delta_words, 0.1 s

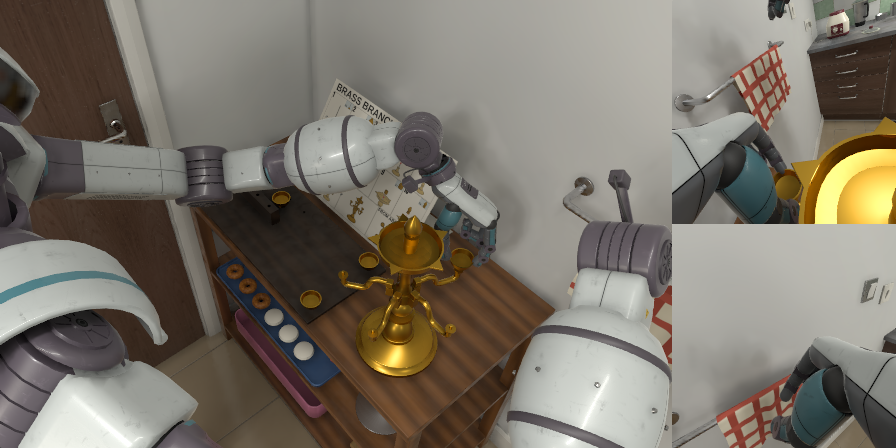R 465 674 540, 9 81 58, 99 0 -16, 11, tips 21 36 153, 23 81 155, 8 54 92. L 252 877 720, -3 97 -22, -97 2 25, 24, tips 22 -27 153, 23 -87 155, 9 -56 78. Base. Camera 1117, 0 74 67, 100 0 0

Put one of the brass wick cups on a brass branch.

R right 0 close 1t500500500i500500500m500500499 L down 3 close 15t501485497i502515497m500500500
